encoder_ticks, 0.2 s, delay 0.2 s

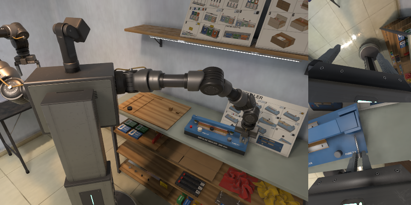R joints 68 121 -129 62 -27 35 94, -95 -852 98, 11 -11 -99, -71 -71 0, 15. L joints 136 37 -135 93 -75 34 136, 533 380 358, 0 0 -100, 0 -100 0, 110. Torso joints 806. Base. Camera -823 -201 864, 84 -16 -52, -19 -98 -1
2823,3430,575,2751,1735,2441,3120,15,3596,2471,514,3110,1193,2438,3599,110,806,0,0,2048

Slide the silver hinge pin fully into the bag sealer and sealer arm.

2819,3431,572,2752,1746,2445,3099,8,3596,2471,514,3109,1193,2438,3599,110,806,0,0,2048
